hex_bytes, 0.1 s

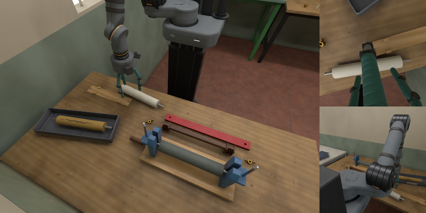R -178 584 562, -2 100 -4, -100 -2 -4, 98. Base. Camera 690, -2 80 60, 100 2 0

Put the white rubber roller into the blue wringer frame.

78C7318037F97F18453C2800800800
